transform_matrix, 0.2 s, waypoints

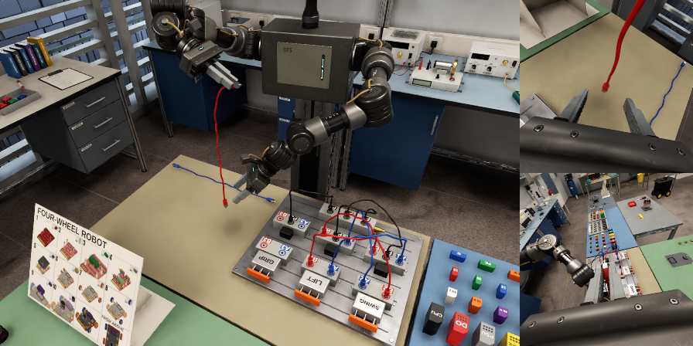R 679 -39 564, 12 86 -50, 99 -15 0, 11. L 652 -69 159, 26 -66 -71, -93 -37 0, 64. Base. Camera 1432 354 940, -72 -31 -62, -37 93 -4
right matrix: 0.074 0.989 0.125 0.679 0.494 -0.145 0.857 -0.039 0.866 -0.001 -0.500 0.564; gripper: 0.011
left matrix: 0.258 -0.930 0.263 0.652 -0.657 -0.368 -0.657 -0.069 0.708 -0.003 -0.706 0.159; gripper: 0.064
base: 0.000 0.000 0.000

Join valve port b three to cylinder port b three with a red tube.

right gripper: 0.000
left matrix: 0.258 -0.930 0.262 0.655 -0.658 -0.368 -0.657 -0.076 0.708 -0.003 -0.706 0.152; gripper: 0.049
